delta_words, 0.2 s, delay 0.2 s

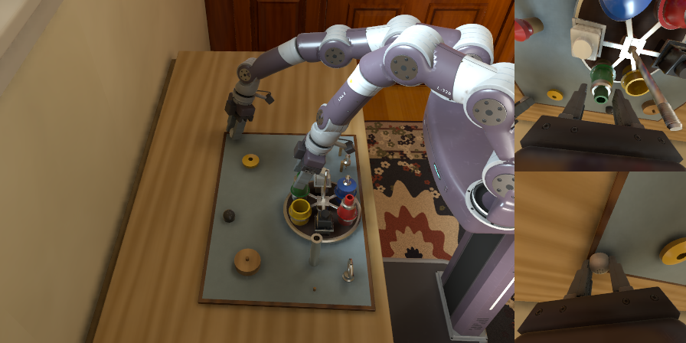R -106 1041 1088, -28 95 -14, 45 0 -89, 33. L 87 956 820, -31 95 2, -6 0 -100, 48. Base. Camera 1873, -2 75 66, 100 3 0

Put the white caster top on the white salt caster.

R right 34 up 25 near 32 ccw 15 close 14 L left 8 up 13 away 1 ccw 1 B500500500
